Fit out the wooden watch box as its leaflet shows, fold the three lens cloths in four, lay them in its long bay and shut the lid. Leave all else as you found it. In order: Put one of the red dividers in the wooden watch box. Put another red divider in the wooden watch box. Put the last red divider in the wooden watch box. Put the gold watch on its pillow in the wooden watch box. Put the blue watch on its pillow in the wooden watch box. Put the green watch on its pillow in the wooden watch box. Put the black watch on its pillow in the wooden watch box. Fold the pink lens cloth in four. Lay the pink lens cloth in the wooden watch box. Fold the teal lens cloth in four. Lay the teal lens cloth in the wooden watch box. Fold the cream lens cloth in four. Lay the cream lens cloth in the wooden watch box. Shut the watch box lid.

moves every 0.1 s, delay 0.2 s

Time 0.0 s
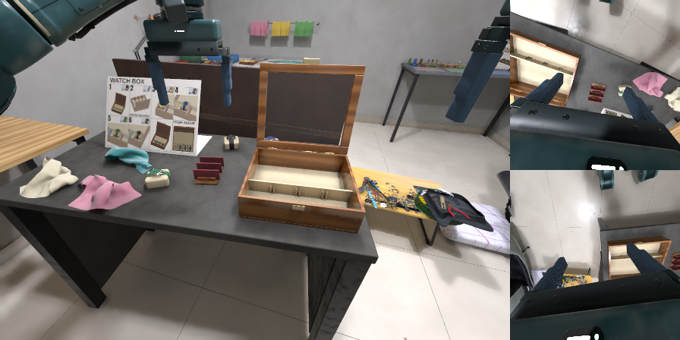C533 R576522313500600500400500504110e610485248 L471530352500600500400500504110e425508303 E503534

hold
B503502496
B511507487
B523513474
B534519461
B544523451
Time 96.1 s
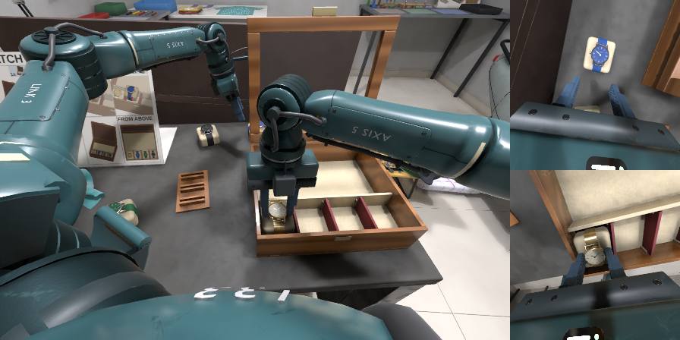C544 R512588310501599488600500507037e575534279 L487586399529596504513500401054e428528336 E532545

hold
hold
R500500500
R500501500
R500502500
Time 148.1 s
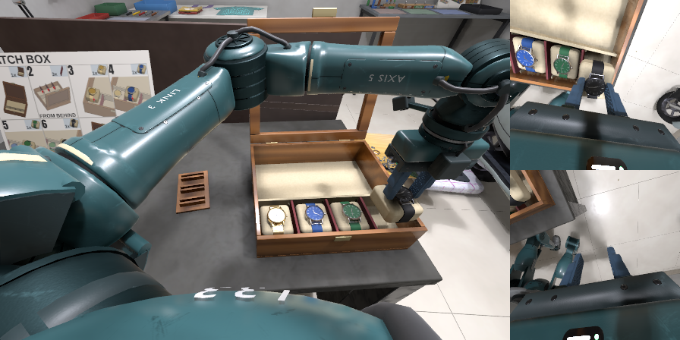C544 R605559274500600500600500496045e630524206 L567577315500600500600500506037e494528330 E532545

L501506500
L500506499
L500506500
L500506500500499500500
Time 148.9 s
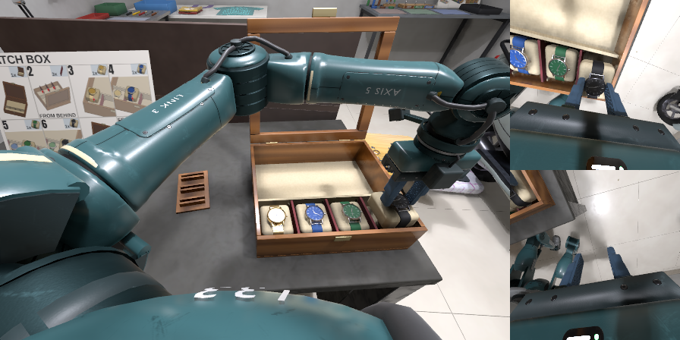C544 R605559274500600500600500496045e630524206 L568582314500600500600500507037e495530330 E532545

L500506500
L500506500
L500506500
L500505500
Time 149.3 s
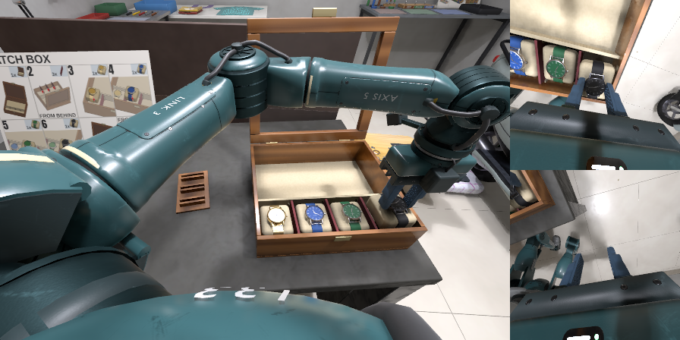C544 R605559274500600500600500496045e630524206 L568585314500600500600500507037e495532330 E532545

L500505500
L500505500
L500506500
L500505500
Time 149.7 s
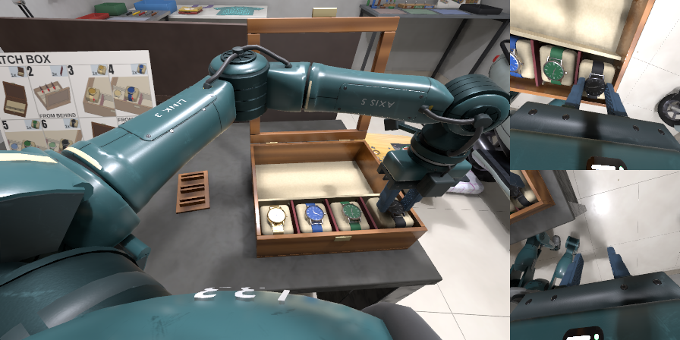C544 R605559274500600500600500496045e630524206 L568587314500600500600500507037e495533330 E532545

L500503500
hold
hold
L500500500
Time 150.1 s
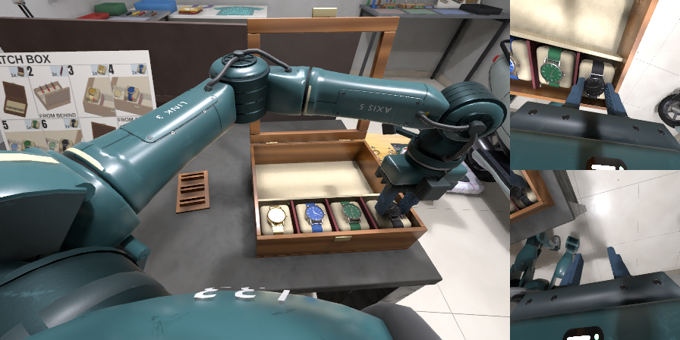C544 R605559274500600500600500496045e630524206 L568589314500600500600500507037e495534330 E532545

L500501500
L500502500
L500503500
L500503500
L500503500
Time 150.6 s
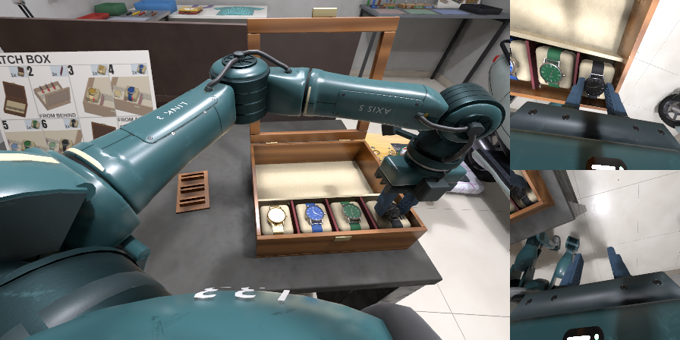C544 R605559274500600500600500496045e630524206 L568590314500600500600500507037e495534330 E532545

L500502500
L500502500
L500503500
L500503500
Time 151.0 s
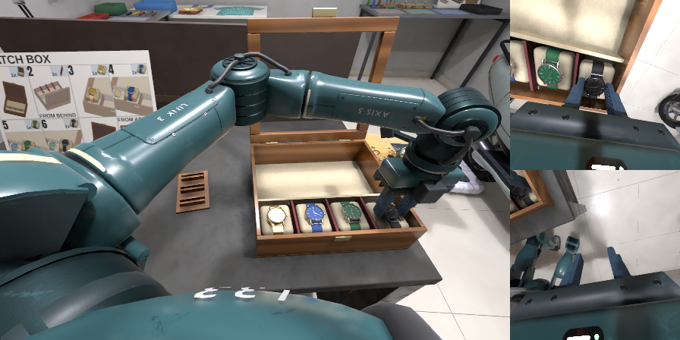C544 R605559274500600500600500496045e630524206 L568591314500600500600500507037e495535330 E532545

L500500500
hold
hold
hold
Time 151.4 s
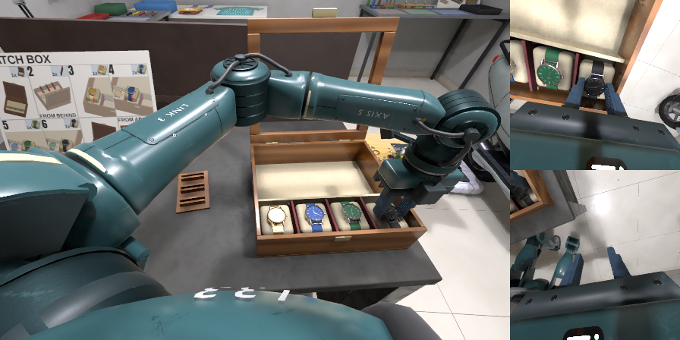C544 R605559274500600500600500496045e630524206 L568592315500600500600500507037e495535330 E532545

hold
hold
L500500500500500500514
L500500500500500500507
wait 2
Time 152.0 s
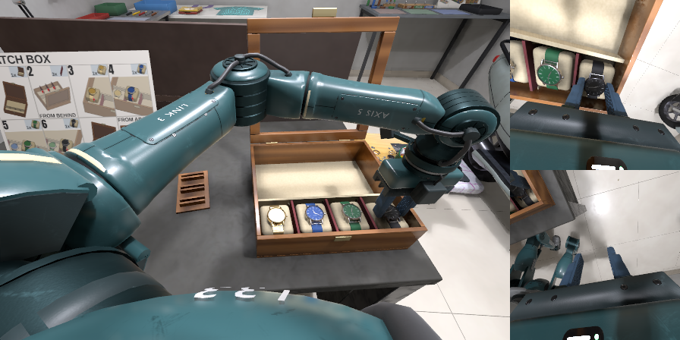C544 R605559274500600500600500496045e630524206 L568592314500600500600500507041e495535330 E532545

hold
hold
hold
hold
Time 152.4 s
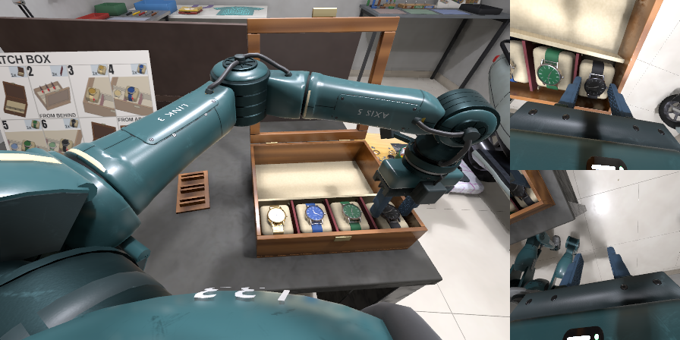C544 R605559274500600500600500496045e630524206 L568592314500600500600500507045e495535330 E532545

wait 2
L499490500
L497480501500501500500
L493471502500503500500
L487469502500504500500
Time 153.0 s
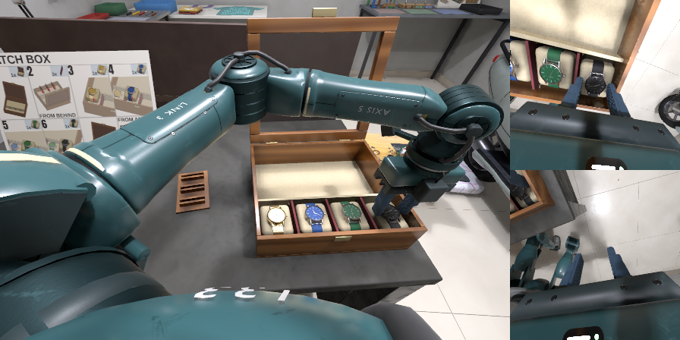C544 R605559274500600500600500496045e630524206 L568589315500600500600500507044e495534330 E532545

L477471503500507500500
L468477505500509500500
L462483506500511500500
L460485507500512500500
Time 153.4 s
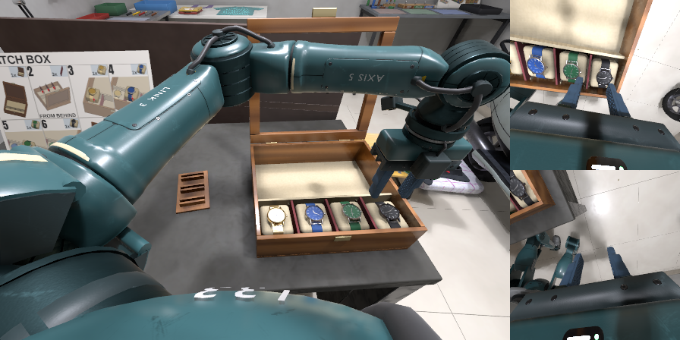C544 R605560274500600500600500496045e630524206 L560577316500600500600500499044e489528332 E532545

L457486507500513501500
L456487507500513501500
L456488507500514501500
L456488507500514501500
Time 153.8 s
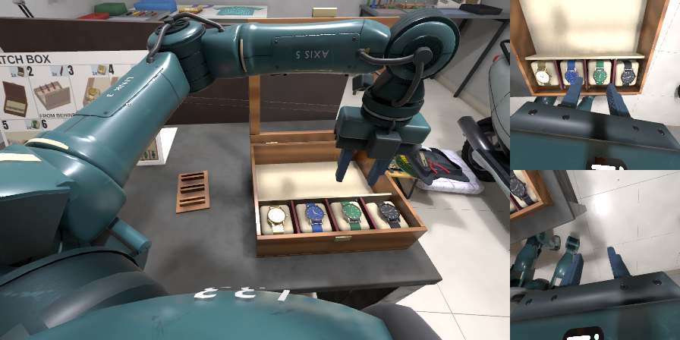C544 R605559274500600500600500496045e630524206 L543570318501600500598499481044e473526338 E532545

L456488509500514501500
L457489510499514501503
L457491511499514500500
L456492511500514500495
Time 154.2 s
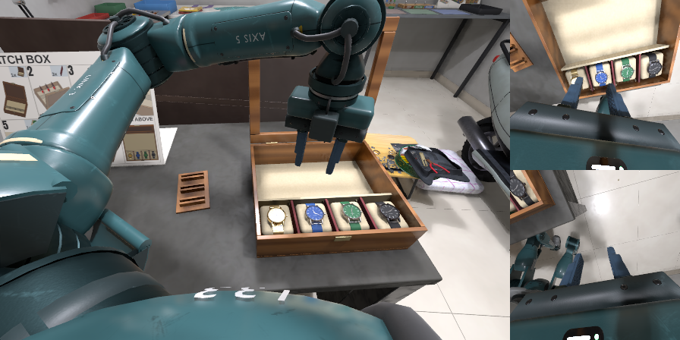C544 R605559274500600500600500496045e630524206 L524565321500600501592500461044e455525340 E532545

L456492512500515501500
L457492513500515501497
L457493513500515501500
L457493512500515501500
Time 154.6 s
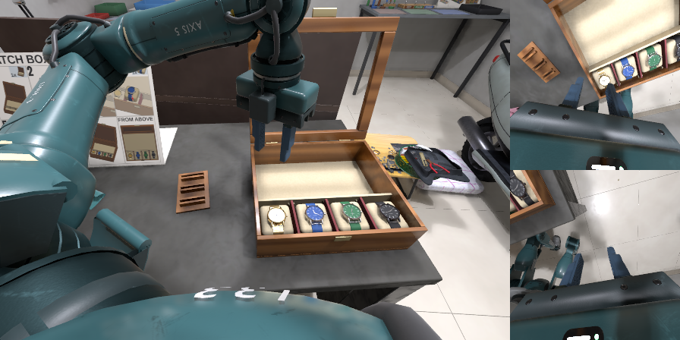C544 R605559274500600500600500496045e630524206 L505561326500600500581500442041e436527338 E532545

L460493512500514500500
L465494511500512500500
L472496508500510501500
L481497506500507501500
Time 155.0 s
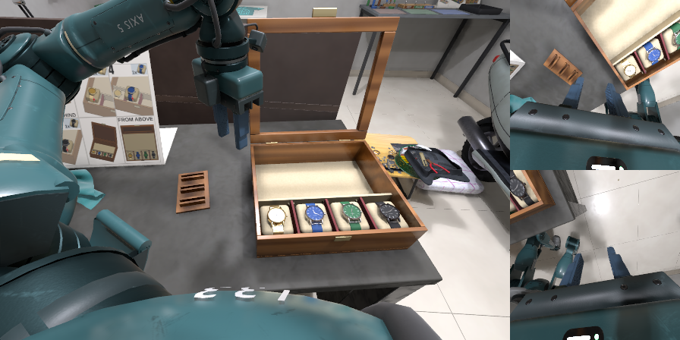C544 R605559274500600500600500496045e630524206 L487558331501600500568500426041e419529332 E532545

L490498503
L497499501500501500500
hold
hold
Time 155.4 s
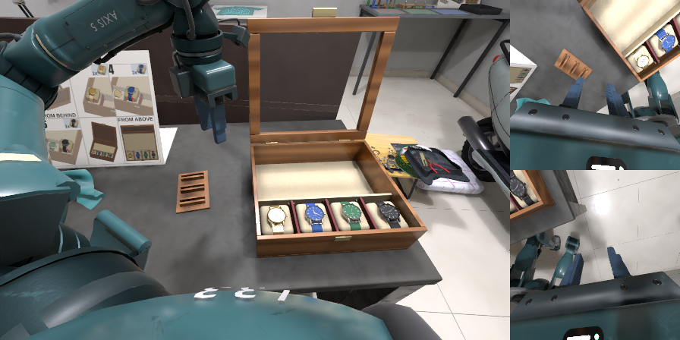C544 R605559274500600500600500496045e630524206 L480557333500600500561500421041e411530327 E532545

hold
B499502503
B498506508
B496511514
B495516520
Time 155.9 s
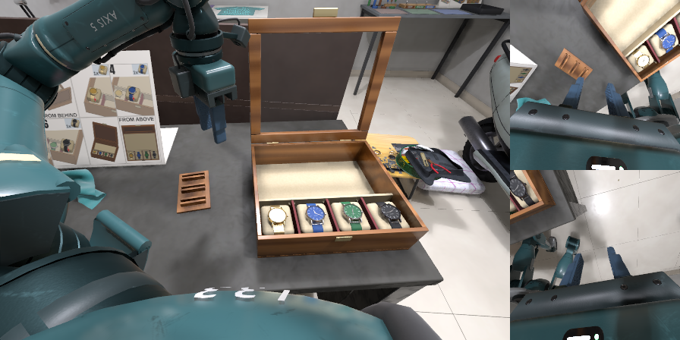C544 R605560274500600500600500496045e630524206 L480557333500600500561500421041e412530328 E532545

B493520525
B492524530
B490527535
B489529539
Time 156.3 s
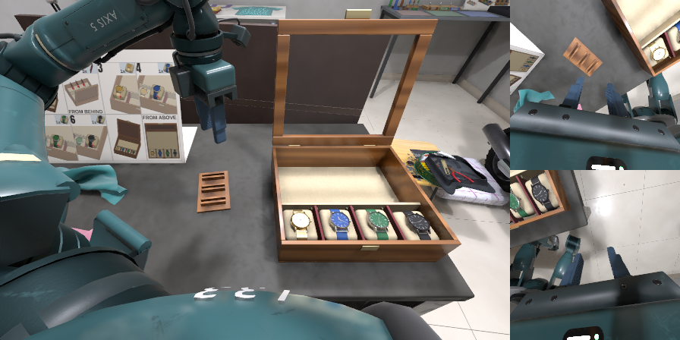C544 R605560274500600500600500496045e631524204 L480557333500600500561500421041e414530328 E532545

B488532542
B487534545
B487536547
B486537549
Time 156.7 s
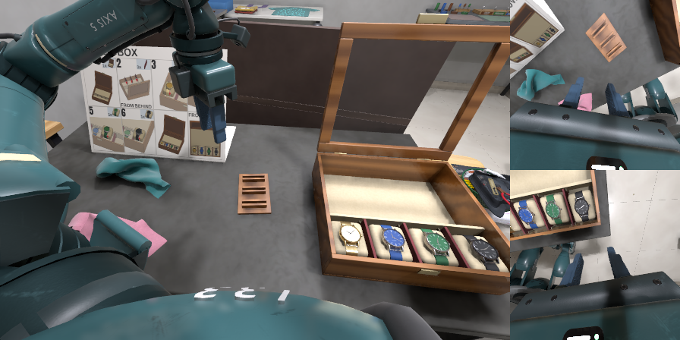C544 R605560274500600500600500496045e631524204 L480557333500600500561500421041e415530328 E532545

B486538549
B486538549
B486537548
B486536547
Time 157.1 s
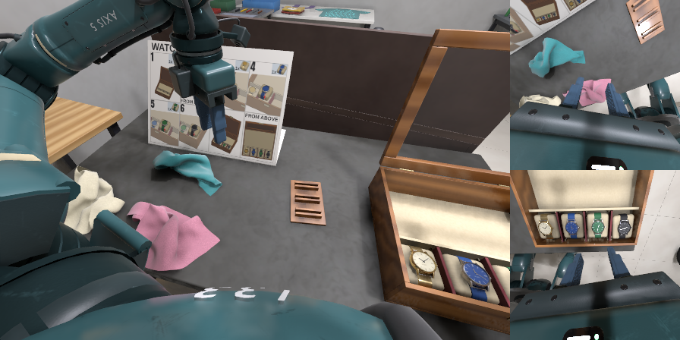C544 R605559274500600500600500496045e631524203 L480557333500600500561500421041e415530328 E532545

B487534545
L500500500 B488532542
B490529538
B491526534
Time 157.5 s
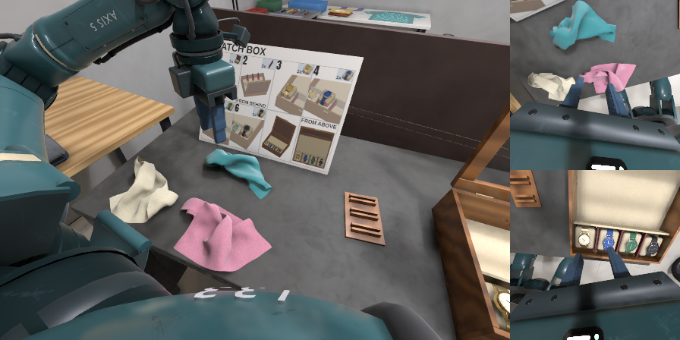C544 R605559274500600500600500496045e631524204 L480557333500600500561500421041e415530328 E532545

B492523530
B493519525
B495515520
B496511514
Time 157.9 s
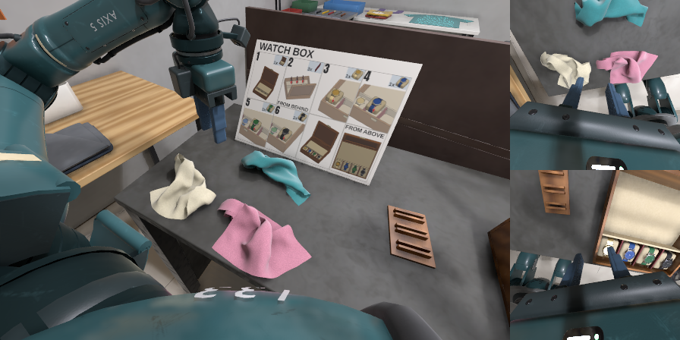C544 R605559274500600500600500496045e631524205 L480557333500600500561500421041e413530328 E532545

B498506508
hold
hold
hold
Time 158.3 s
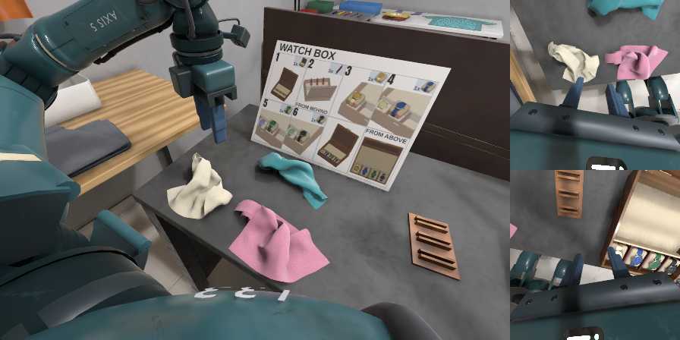C544 R605559274500600500600500496045e630524206 L480557333500600500561500421041e412530327 E532545

hold
E499500
E485502
E459506
E429511
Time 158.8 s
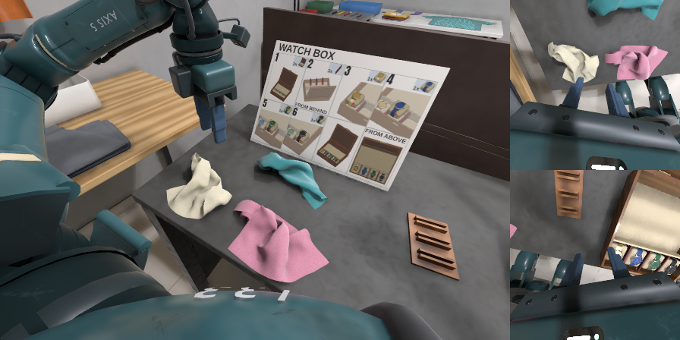C544 R605559274500600500600500496045e630524206 L480557333500600500561500421041e411530327 E531545

E411514
E414514
E439510
hold
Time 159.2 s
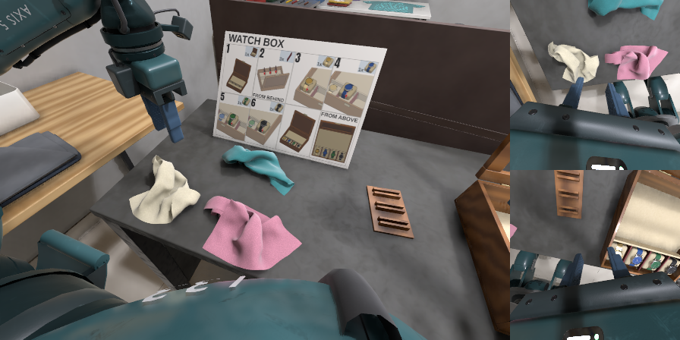C546 R592559297500600500598500520045e631523238 L457556325500600500578500437041e391530304 E518547

hold
hold
hold
hold
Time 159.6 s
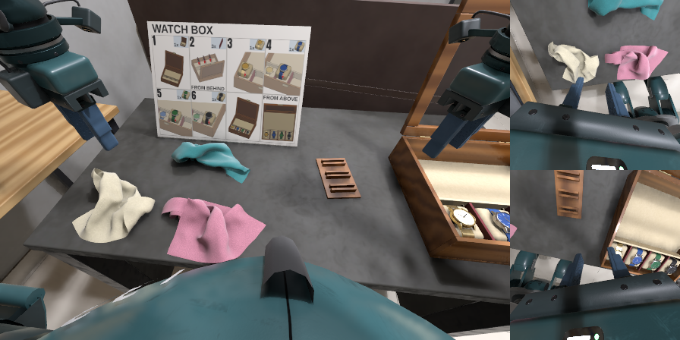C548 R576558315500600500592500540045e627522265 L438556315500600500589500455041e378529280 E506549

hold
R495502500500496500500 L500501500500497500500
R489504499500492500500 L499502499500493500500
R483505499500488500500 L499503498500489500500
R479506499500485500500 L499504498500487500500
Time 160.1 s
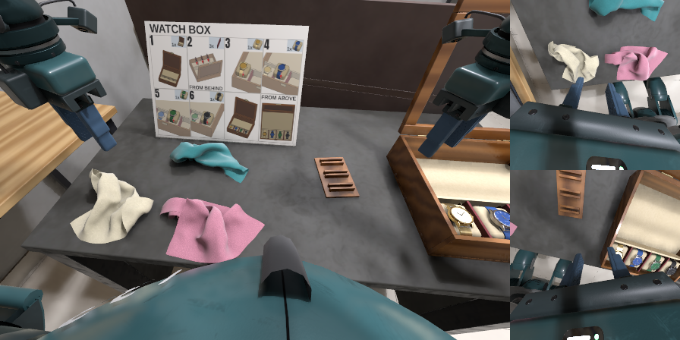C548 R574559315500600500590500543045e627522266 L437556314500600500591500458041e378529279 E506549

R477507499500483500500 L499504499500486500500
R477507498500483500500 L499504499500485500500
R477507498500483500500 L499504498500485500500
R477507499500483501500 L499504498500486500500
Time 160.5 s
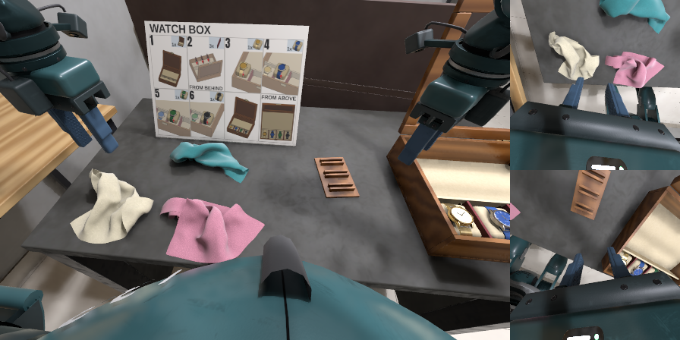C548 R565561315501600500578499562045e624522271 L437557314500600500597500476041e377529278 E506549

R477507499499483501500 L498504498500486500500
R478507498499484500500 L499504498500486500500
R478507498500484500500 L499504498500486500500
R477508498500483500500 L499504499500485500500
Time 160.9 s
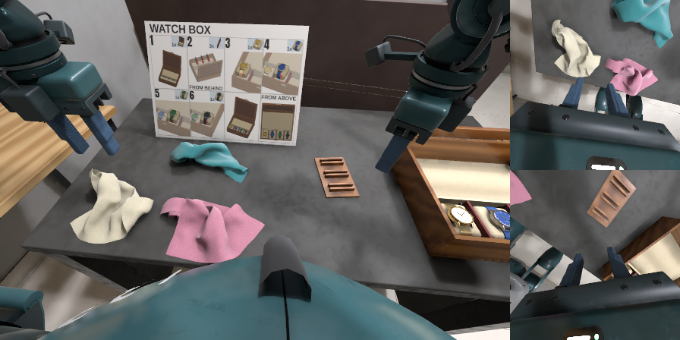C548 R555564314500600500560500580045e620523277 L436559313500600500600500498041e376530277 E506549

R477507499500483500500e486498515 L499504499500485500500
R477507499500484500500 L499504498500486500500
R478507499500484501500 L499504498500486500500
R478507498500484501500 L499504498500486500500
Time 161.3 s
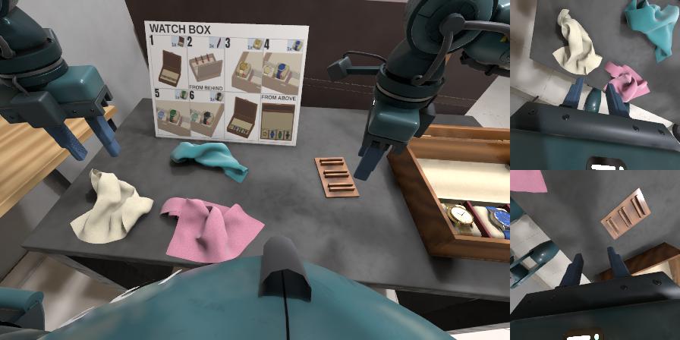C548 R546567313501600500539500592045e614523284 L436561312500600500598500519041e376530276 E506549

R477507498500483500500 L499504498500486500500
R477507498500483500500 L499504498500486499500
R477507499500483500500 L499504498500485499500
R477508498500484500500 L499504498500485500504
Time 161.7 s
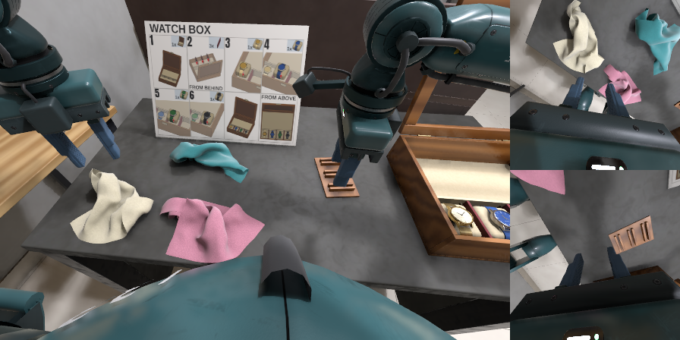C548 R536570312501600500515500599045e608524290 L436562311500600500592500539041e375531275 E506549

R477510497500484500500 L498504498499486500500
R477511497500484501500 L498504498499486500497
R476512496500483501500 L499504498500486500500
R475514495500483500500 L499504499500486500500
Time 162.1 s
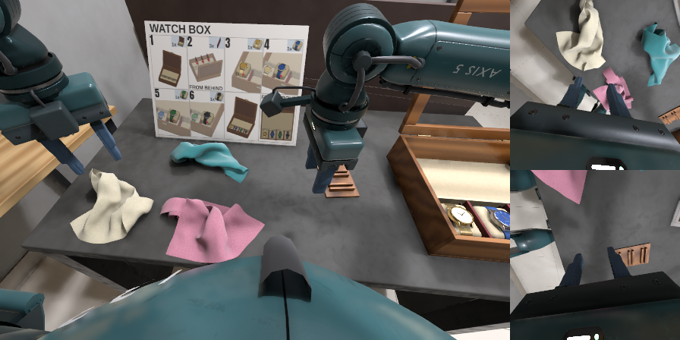C548 R526574311501600500490500600045e600525296 L435564310500600500581500558045e374531273 E506549

R475515495500484500500 L499504499500486500500
R475515495500484500500 L499504498500485500500
R475516495500483500500 L499503498500485500500
R475515495500483500500 L499503498500486500500
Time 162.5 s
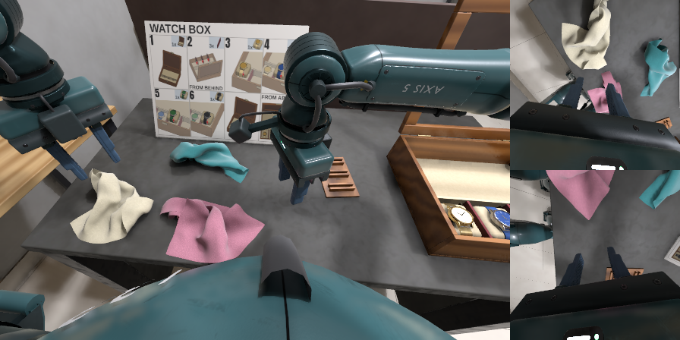C548 R516580309500600500466500594045e591528301 L435566310500600500567500574042e374532272 E506549

R475515494500484500500 L499504498500486500500
R476516494500484500500 L499504498500486500500e498497495
R478516495500485501500 L499504498500486500500
R480515496500487501500 L499504499500486500505
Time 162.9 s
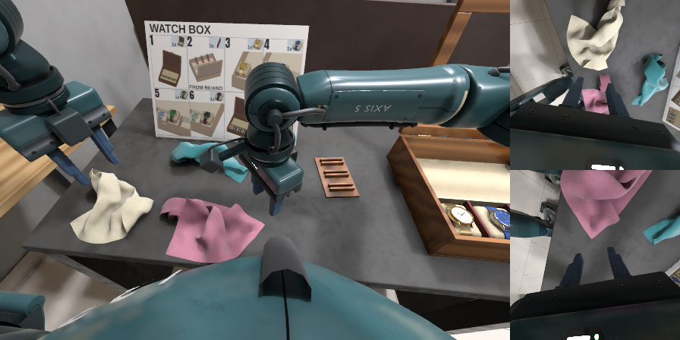C548 R505587307501600500444500583045e580532305 L434568309500600500549500587042e373532271 E506549

R485515497500490500500 L499504499500486500500
R489516498500492500500 L498504498500486500497
R494515499500495500500 L499504498500487500500
R498513500500497500500 L499503498500488500500
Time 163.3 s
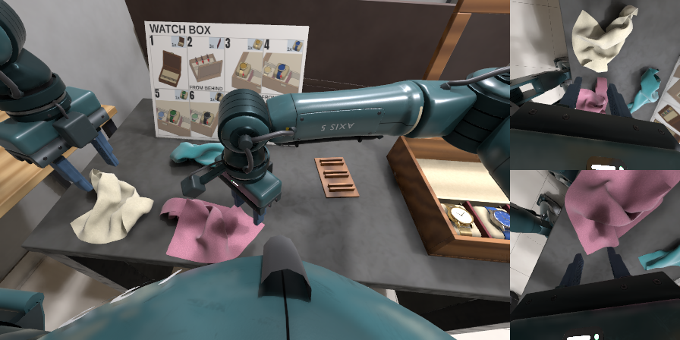C548 R497594305501600500430500571045e572536307 L434569308500600500530500595047e373532269 E506549

R499510500 L499502499500491500500
R499508500500499501500 L500502499500493500500
hold
R500501500
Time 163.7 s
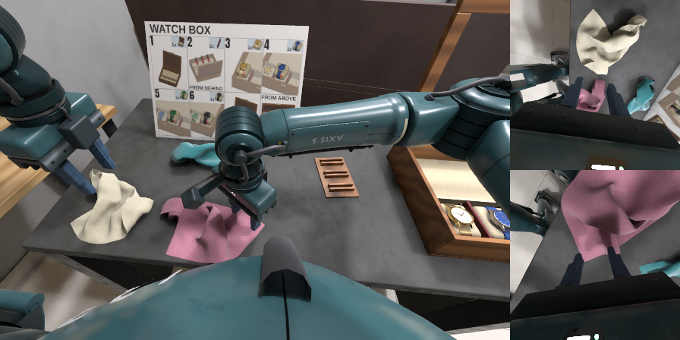C548 R496599305500600500427500569045e570539307 L433571307500600500514500599044e372532268 E506549

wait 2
R500501500
R500503500
R500504500
R500505500
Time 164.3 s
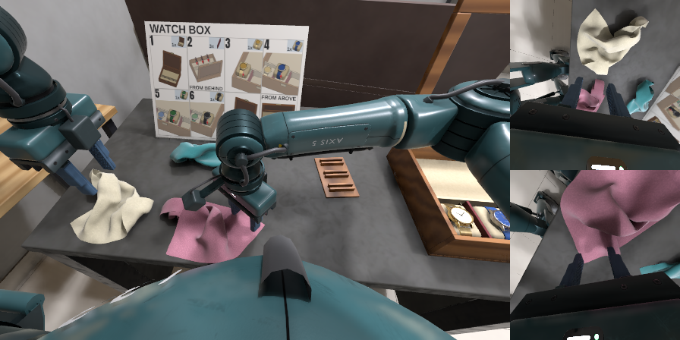C548 R496600305500600500427500568045e570539307 L433571307500600500512500599044e372533268 E506549

R500505500
R500505500
R500504500
R500505500
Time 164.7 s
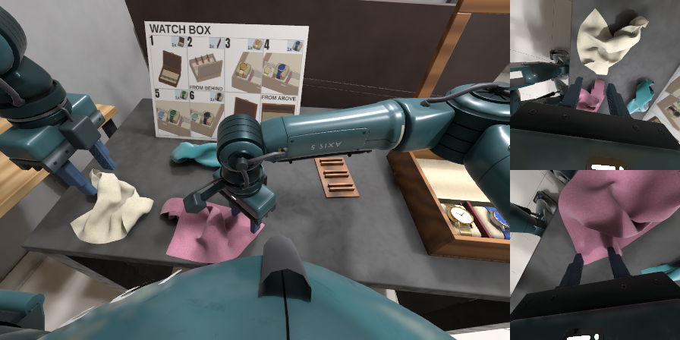C548 R496602305500600500427500568045e570540307 L433571307500600500512500599044e372533268 E506549

R500505500
R500505500
R500504500
R500504500
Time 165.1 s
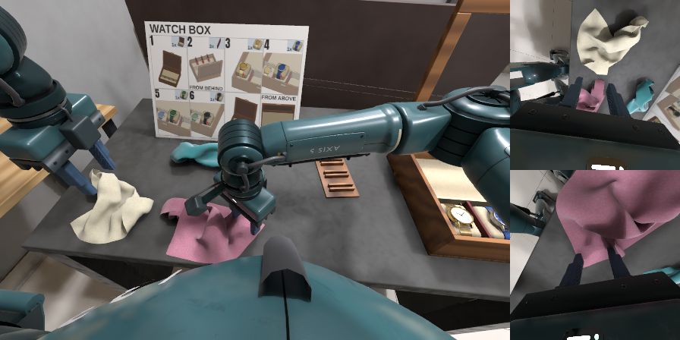C548 R496604305500600500427500568045e570542307 L433571307500600500512500599044e372533268 E506549

R500504500
R500500500500500500497
R500500500500500500509
hold
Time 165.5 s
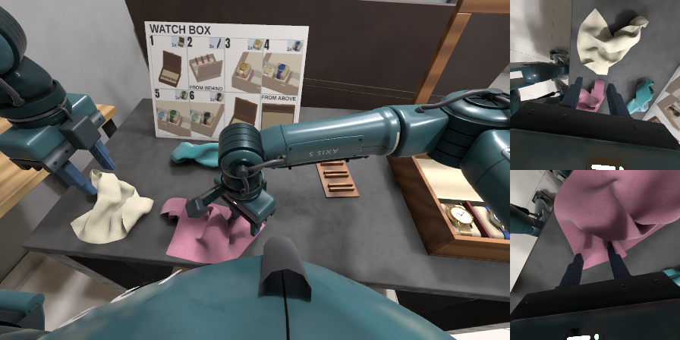C548 R496605305500600500427500568045e570542307 L433571307500600500512500599044e372533268 E506549

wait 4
R501501500
R501502500
R501503500
hold
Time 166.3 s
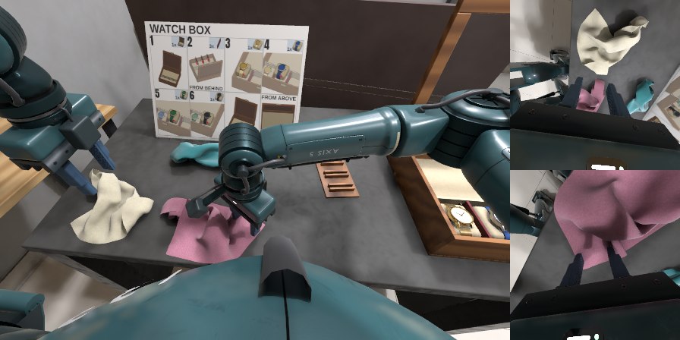C548 R496605305500600500427500568044e570542307 L433571307500600500512500599044e372533268 E506549

hold
R500503500500500499496
hold
R501503500500500500494
R501503500
R501503500500500500497
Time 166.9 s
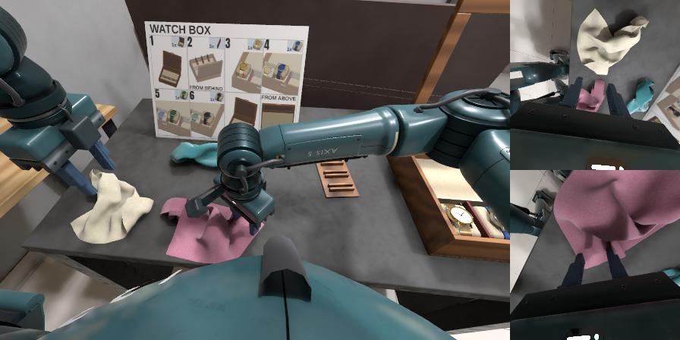C548 R496605305500600500427500568038e570542307 L433571307500600500512500599044e372533268 E506549

hold
R500503500500500500494
hold
R500503500500500500497
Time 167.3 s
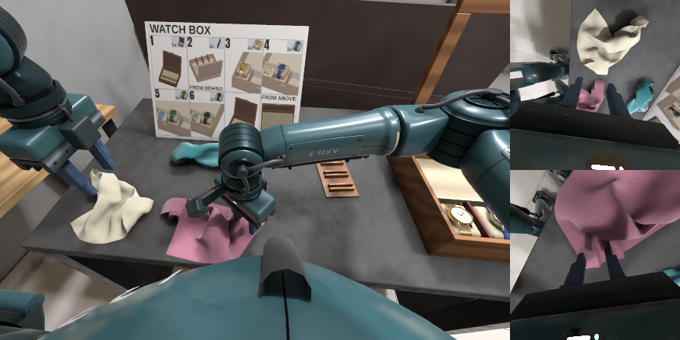C548 R496605305500600500427500568031e570542307 L433571307500600500512500599044e372533268 E506549

hold
hold
hold
hold
hold
R500502500
hold
R500503500
hold
hold
hold
hold
hold
hold
hold
hold
hold
hold
hold
R500502500
hold
R500503500
hold
hold
hold
hold
hold
hold
hold
hold
hold
hold
hold
hold
R500502500
hold
R500503500
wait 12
R500502500500500500493
hold
R500503500
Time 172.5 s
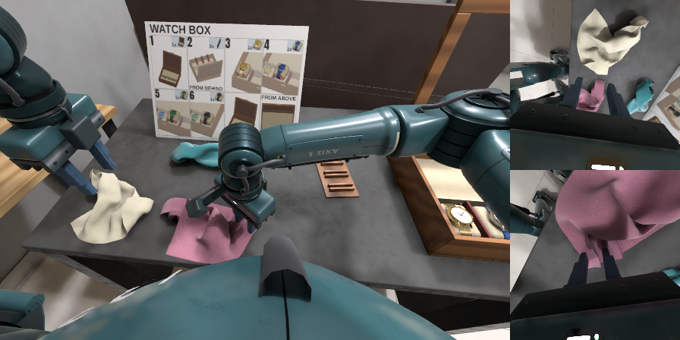C548 R496605305500600500427500568027e570542307 L433571307500600500512500599044e372533268 E506549

hold
hold
R500503500500500500497
hold
hold
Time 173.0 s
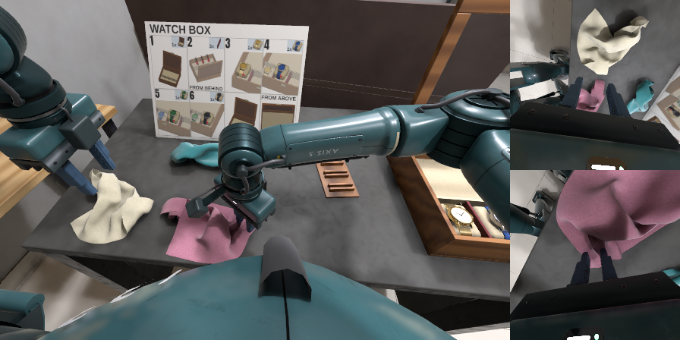C548 R496605305500600500427500568017e570542307 L433571307500600500512500599044e372533268 E506549

R500503500500500500496
hold
R500503500500500500495
hold
